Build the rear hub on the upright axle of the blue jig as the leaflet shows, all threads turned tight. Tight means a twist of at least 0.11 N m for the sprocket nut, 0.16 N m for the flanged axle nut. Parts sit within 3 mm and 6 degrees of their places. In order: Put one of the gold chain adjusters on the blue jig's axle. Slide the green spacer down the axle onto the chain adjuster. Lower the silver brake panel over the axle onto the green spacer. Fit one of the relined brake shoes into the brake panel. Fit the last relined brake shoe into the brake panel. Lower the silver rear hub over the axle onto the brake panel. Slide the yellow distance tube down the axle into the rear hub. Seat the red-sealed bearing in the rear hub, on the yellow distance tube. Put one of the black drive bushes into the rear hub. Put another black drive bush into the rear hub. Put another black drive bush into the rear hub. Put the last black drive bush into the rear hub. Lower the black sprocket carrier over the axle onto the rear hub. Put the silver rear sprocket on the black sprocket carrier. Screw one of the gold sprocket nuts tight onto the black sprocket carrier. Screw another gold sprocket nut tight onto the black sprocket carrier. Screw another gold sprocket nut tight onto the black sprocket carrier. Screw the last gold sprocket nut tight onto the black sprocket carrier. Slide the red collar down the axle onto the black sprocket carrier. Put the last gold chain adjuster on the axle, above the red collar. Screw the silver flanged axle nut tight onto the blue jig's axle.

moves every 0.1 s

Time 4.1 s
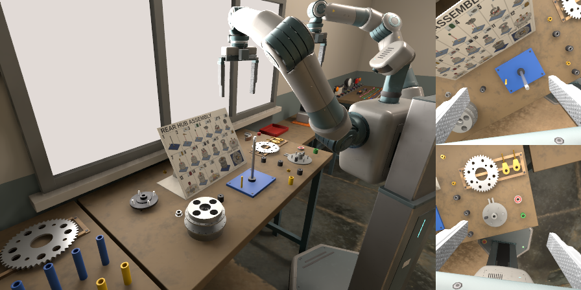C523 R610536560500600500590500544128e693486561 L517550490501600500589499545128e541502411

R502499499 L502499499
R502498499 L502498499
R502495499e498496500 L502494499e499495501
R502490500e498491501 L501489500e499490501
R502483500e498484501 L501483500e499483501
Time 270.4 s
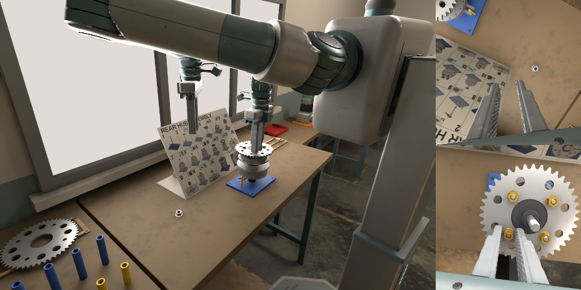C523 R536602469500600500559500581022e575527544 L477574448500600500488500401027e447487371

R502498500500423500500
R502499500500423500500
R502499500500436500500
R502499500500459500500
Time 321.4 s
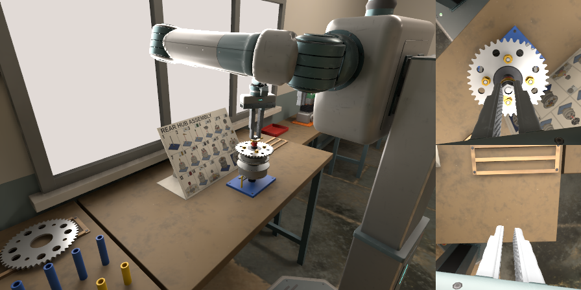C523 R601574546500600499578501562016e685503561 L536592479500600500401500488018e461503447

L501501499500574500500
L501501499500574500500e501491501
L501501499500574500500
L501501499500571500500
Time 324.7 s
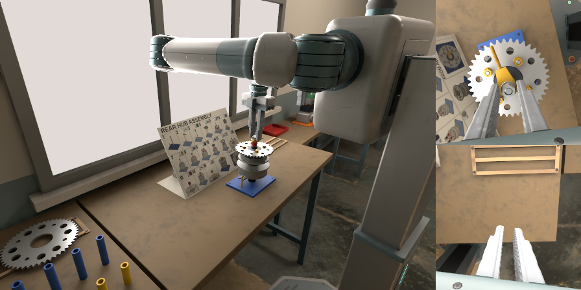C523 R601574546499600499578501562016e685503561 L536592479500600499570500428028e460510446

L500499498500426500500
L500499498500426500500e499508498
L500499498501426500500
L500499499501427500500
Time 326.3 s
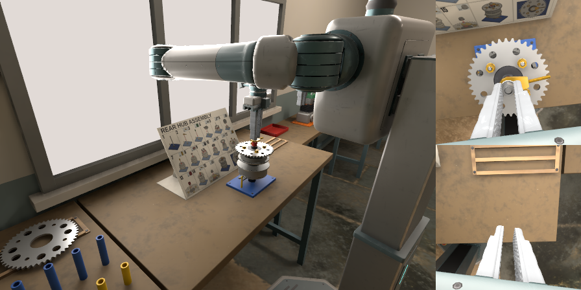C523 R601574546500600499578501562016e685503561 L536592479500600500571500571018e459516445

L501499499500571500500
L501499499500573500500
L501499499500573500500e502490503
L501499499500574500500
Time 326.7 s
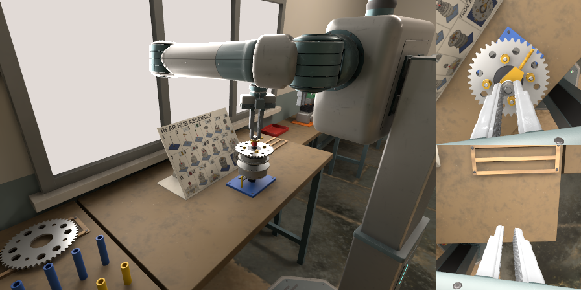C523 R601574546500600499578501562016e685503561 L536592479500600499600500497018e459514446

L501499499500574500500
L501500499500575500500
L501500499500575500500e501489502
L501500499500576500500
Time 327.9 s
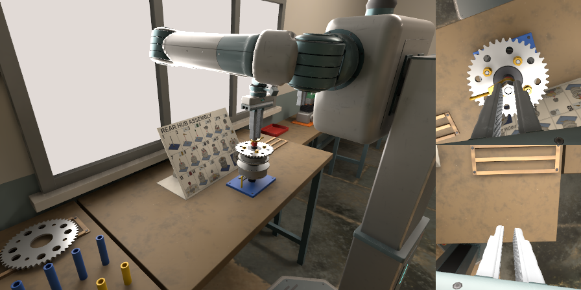C523 R601574546500600499578501562016e685503561 L536592479500600500415500447018e460505447

L501500498500574500500
L501500498500574500500
L501500498500573500500
L501500498500573500500
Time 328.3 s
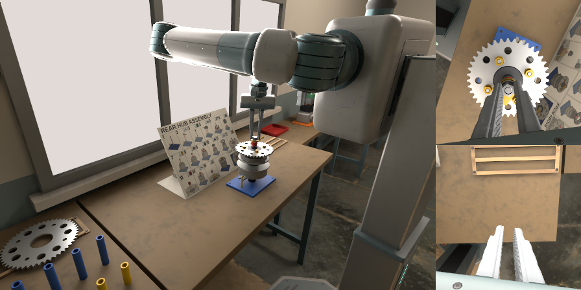C523 R601574546500600499578501562016e685503561 L536592479500600500404500527018e461501448

L501500498500573500500
L501500498500563500500
L501500498500542500500
hold
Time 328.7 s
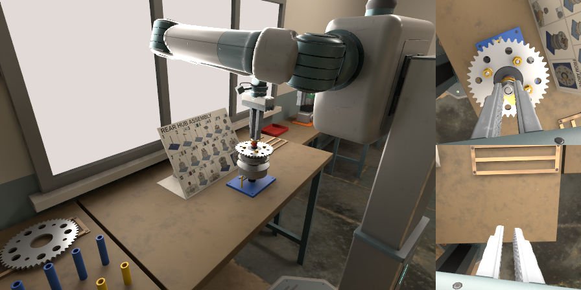C523 R601574546500600499578501562016e685503561 L536592479500600500445500583018e461500448

hold
hold
hold
L501499498500500500510
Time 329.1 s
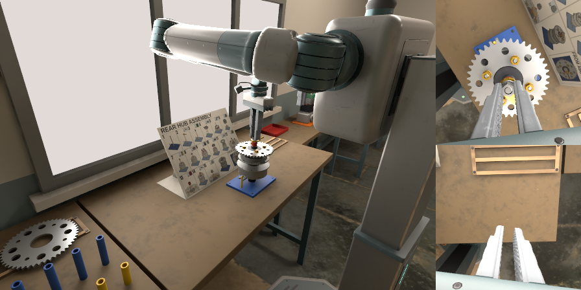C523 R601574546500600499578501562016e685503561 L536592479500600500450500587018e462500448

hold
L500499499500497500500
L499499499501478500500e500500499
L499500499501456500500
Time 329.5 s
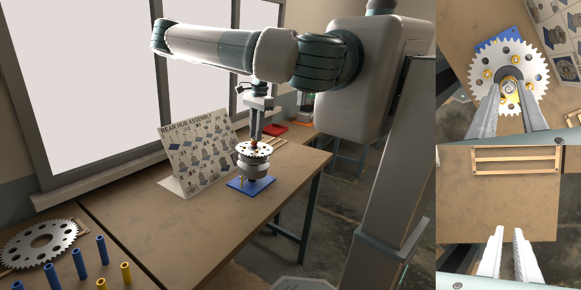C523 R602574546499600499578501562016e685503561 L536592479500600500446500584028e462500448

L499500498501438500500
L500499498500430499500
L500499498500427499500
L500499498500427499500e499508498
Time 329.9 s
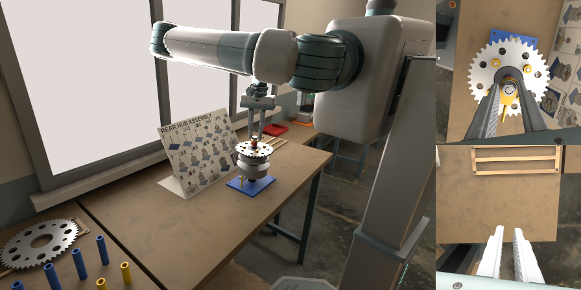C523 R601574546500600499578501562016e685503561 L536592479500600500404500526028e461502447

L500499499500427500500
L501499499500427500500
L501499499500426500500
L500500498500426500500
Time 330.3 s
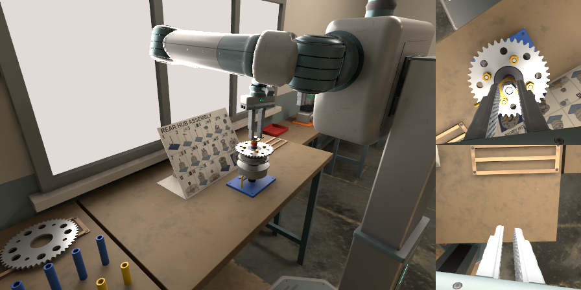C523 R601574546499600499578501562016e685503561 L536592479500600500415500447028e460504447

L500500498500426500500
L500500499500427500500
L500499499500427500500e499508499
L500499499500427500500
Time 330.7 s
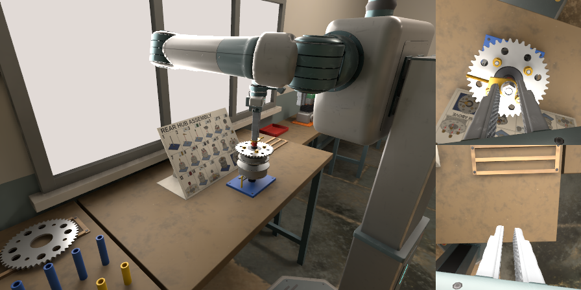C523 R601574546500600499578501562016e685503561 L536592479500600499482499402028e460508447

L500499499500426500500
L500499498500426500500
L499499498500426500500e499508498
L499499498500427500500
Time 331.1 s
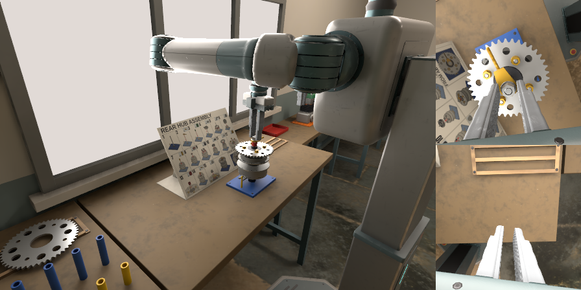C523 R601574546499600499578501562016e685503561 L536592479500600499561500421028e460510446

L500499499500427500500
L500500499500427500500
L500500498500426500500e499508498
L500500498500426500500
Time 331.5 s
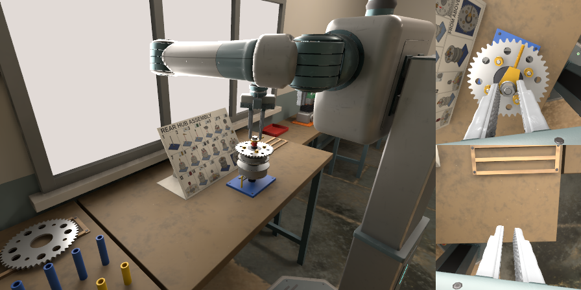C523 R601574546500600499578501562016e685503561 L536592479500600499600500491028e459513446

L499499498501426500500
L500499498501427500500
L500499498501427500500
L500499499500443499500e500508498
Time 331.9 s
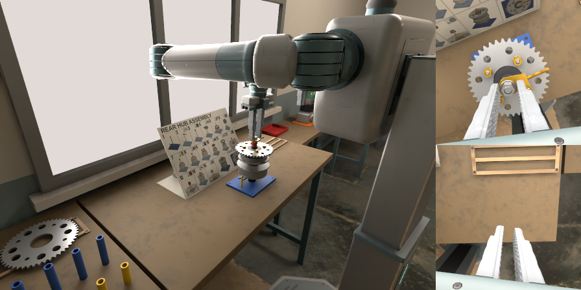C523 R601574546500600499578501562016e685503561 L536592479500600500574500568028e459516445

L499499499500465499472
hold
hold
hold
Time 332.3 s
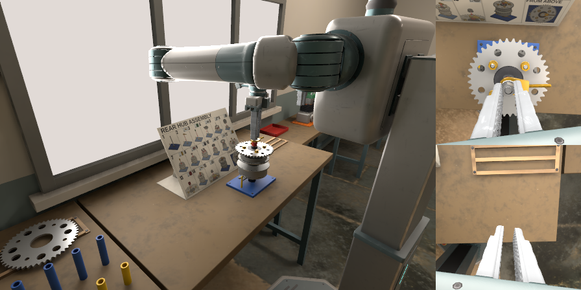C523 R601574546500600499578501562016e685503561 L536592479500600500550500587018e459517445

L501499499500501500500
L501499499500517500500
L501499499500539500500
L501499499501559500500
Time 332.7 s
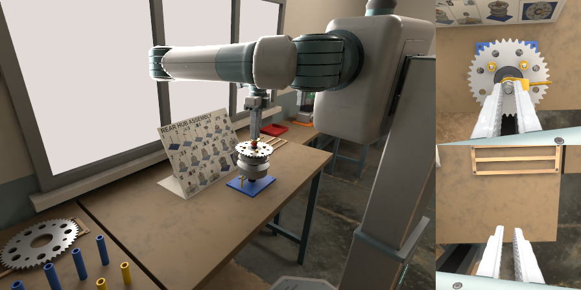C523 R601574546500600499578501562016e685503561 L536592479500600500562500578018e459517445

L501499499501569500500e499490500
L501499499501573500500
L501499499500574500500
L501499499500574500500
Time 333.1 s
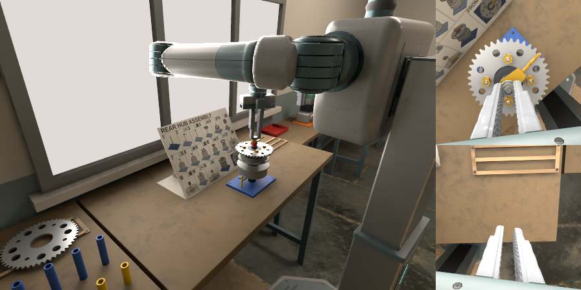C523 R601574546500600499578501562016e685503561 L536592479500600500599500510018e459514445

L501499499500574500500e501491503
L501499499501574500500
L501499499501573500500
L501499499500573500500
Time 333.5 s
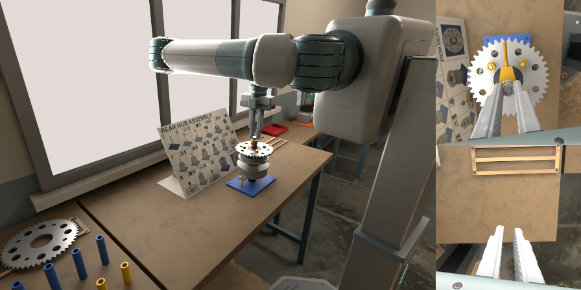C523 R601574546500600499578501562016e685503561 L536592479500600499575499433018e459511446

L501499499500573500500e503489503
L501499499500574500500
L501499499501574500500
L501499499501574500500
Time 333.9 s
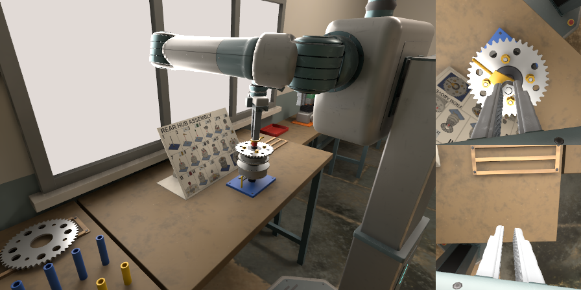C523 R601574546500600499578501562016e685503561 L536592479500600499501499400018e460508447

L501499499501574500500
L501499499500574500500e500489501
L501500499500574500500
L501500499500573500500
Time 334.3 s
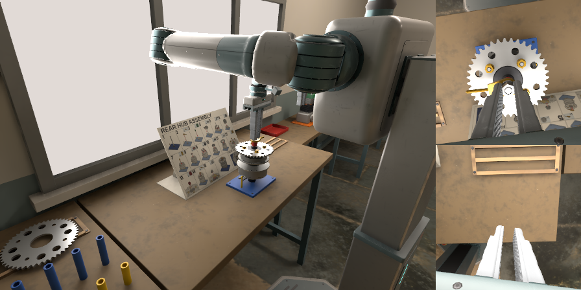C523 R601574546500600499578501562016e685503561 L536592479500600500427499432018e461505447

L501500499500573500500
L501500499500573500500
L501500499500574500500
L501500499500574500500
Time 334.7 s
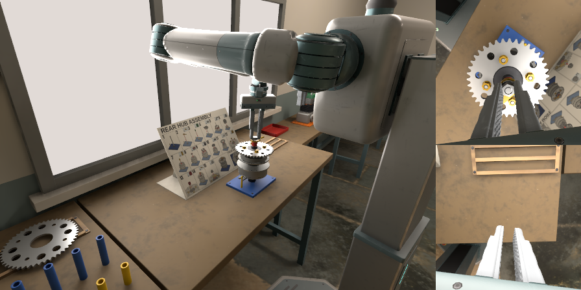C523 R601574546500600499578501562016e685503561 L536592479500600500400500508018e461502448

L501500499500574500500
L501500499500574500500e500490500
L501500499500561500500
L501500499500539500500
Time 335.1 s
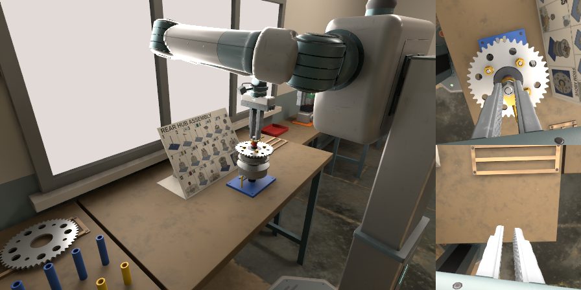C523 R601574546500600499578501562016e685503561 L536592479500600500437500578018e462499448

hold
hold
hold
hold
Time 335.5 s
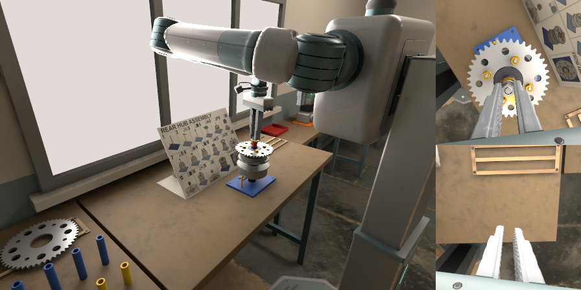C523 R601574546500600499578501562016e685503561 L536592479500600500450500587018e462499448

L501499499500500500510
hold
hold
hold
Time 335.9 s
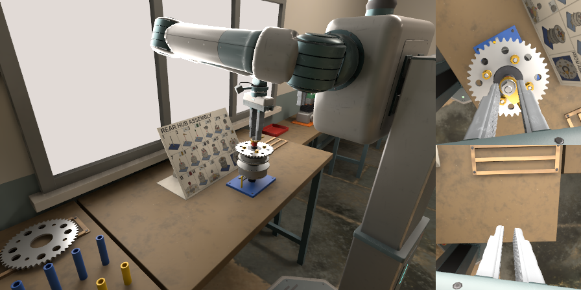C523 R602574546499600499578501562016e685503561 L536592479500600500450500587028e462499449

L499500498501496500500
L499500498501477499500
L500500498500454499500
L500499498500437499500
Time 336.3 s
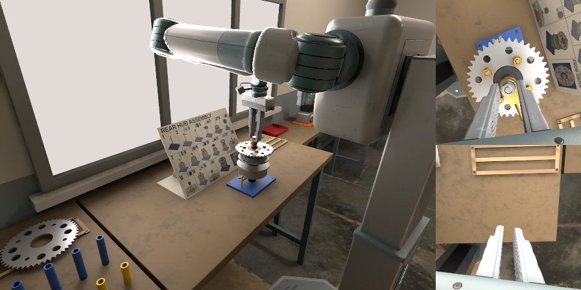C523 R601574546500600499578501562016e685503561 L536593479500600500434500575028e461500448

L500499498500429500500
L500500498500427500500e500506500
L500500498500427500500
L500499499500427500500
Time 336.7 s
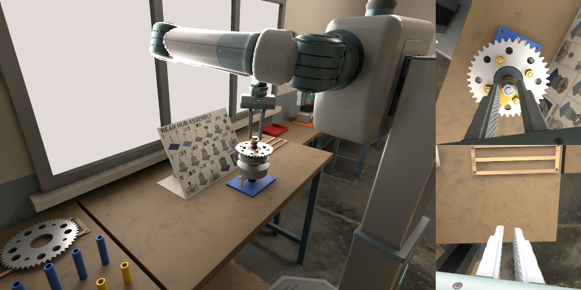C523 R601574546500600499578501562016e685503561 L536593479500600500400500504028e461502448

L501499499500427500500
L501499499500426500500
L500500498500426500500
L500499498500426500500
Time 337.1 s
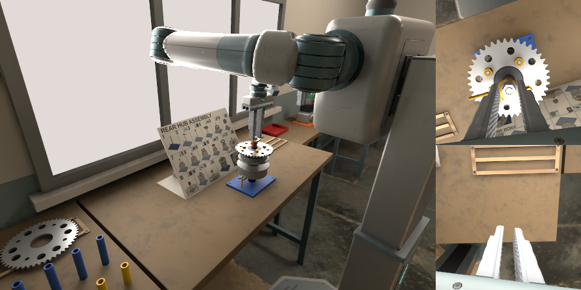C523 R601574546500600499578501562016e685503561 L536593479500600499430499429028e460505447

L500499498501427500500
L500500498500427500500e498507498
L500500499500427500500
L500499499500426500500
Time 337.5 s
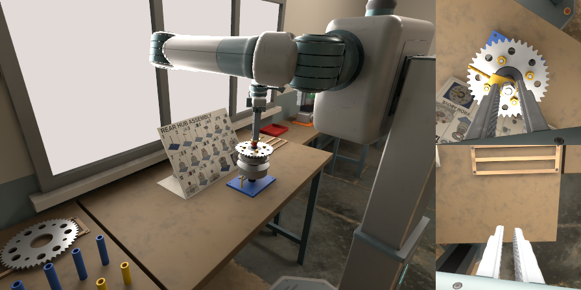C523 R601574546500600499578501562016e685503561 L536593479500600500505500400028e460508447

L500499499500426500500
L500499498500426500500
L500500498500427500500
L500499499500427500500e497509497
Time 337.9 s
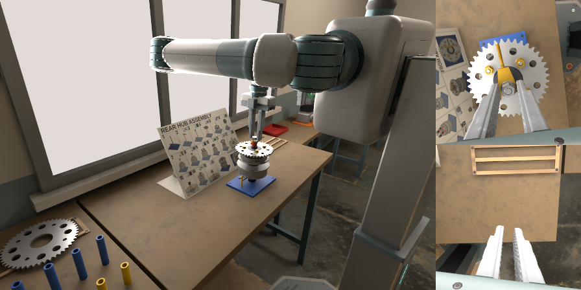C523 R601574546499600499578501562016e685503561 L536592479500600499577500437028e460511446

L499500499500427500500
L499499499500426500500
L500500498501426500500
L500499498501426500500e498508497
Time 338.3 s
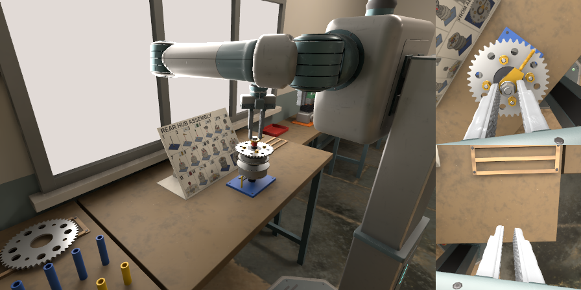C523 R601574546499600499578501562016e685503561 L536592479500600500599500514028e459514446

L500500498501427500500
L500499499500428499500
L500499499500445499500
L499499498500467499472
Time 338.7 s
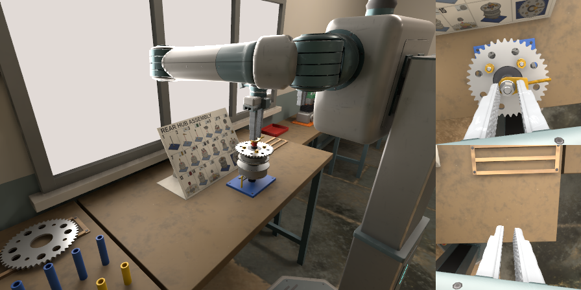C523 R601574546499600499578501562016e685503561 L536592479500600500559500580028e459517445

L500500498500487500500
hold
hold
L501500499500502500500
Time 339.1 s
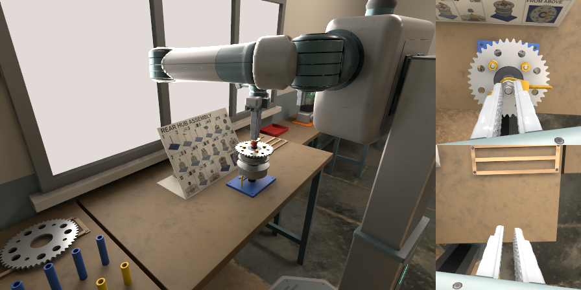C523 R601574546500600499578501562016e685503561 L536592479500600500550500587018e459518445

L501500499500519500500
L501500499500542500500e500494501
L501500499500561500500
L501500499500570500500
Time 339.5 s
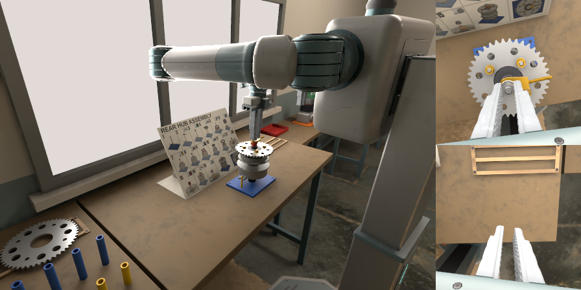C523 R601574546500600499578501562016e685503561 L536592479500600500576500565018e459516445

L501500499500573500500
L501500499500574500500e502489503
L501500499500574500500
L501500499500574500500
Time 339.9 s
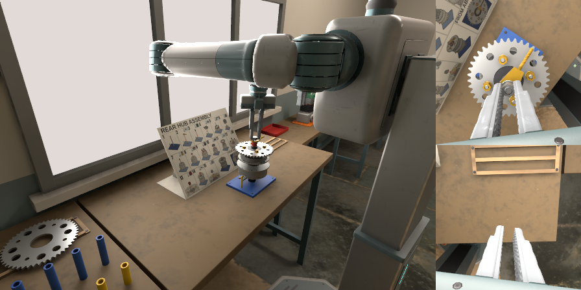C523 R601574546500600499578501562016e685503561 L536592479500600499599500488018e459513446

L501500499500574500500
L501500499500574500500
L501500499500574500500e501489502
L501500498500574500500
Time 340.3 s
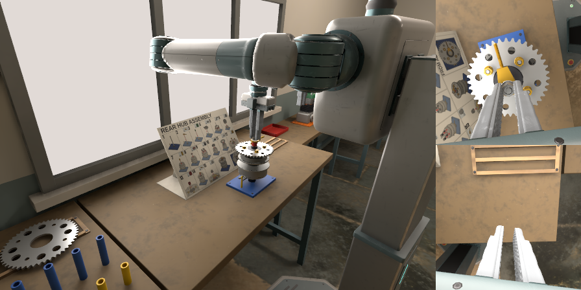C523 R601574546500600499578501562016e685503561 L536593479500600499558500418018e460510446

L501500498500574500500
L501500498500574500500
L501500498500574500500
L501500499500574500500
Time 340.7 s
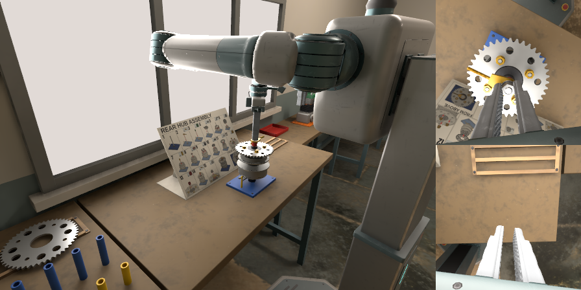C523 R601574546500600499578501562016e685503561 L536593479500600500478500402018e460507447

L501500499500573500500
L501500499500573500500e501491501
L501500499500573500500
L501500499500574500500
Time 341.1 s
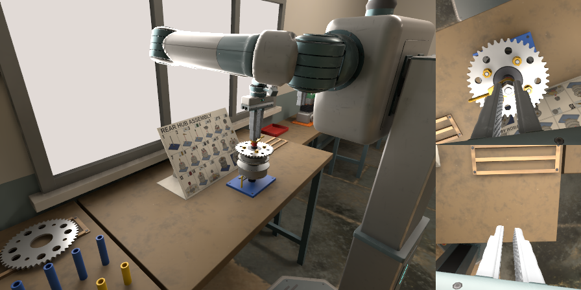C523 R601574546500600499578501562016e685503561 L536593479500600500414500450018e461504447

L501500499500574500500
L501500499500574500500e501492501
L501500499500574500500
L501500499500574500500
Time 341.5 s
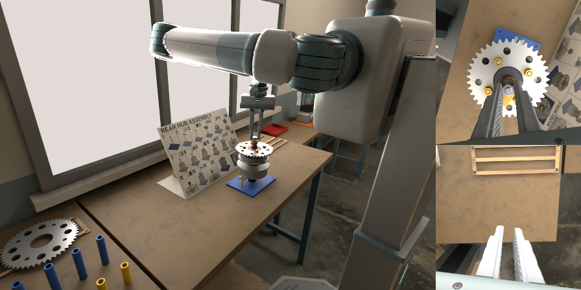C523 R601574546500600499578501562016e685503561 L536593479500600500405500530018e461502448

L501500499501573500500
L501500499501559500500
L501500499501537500500
hold
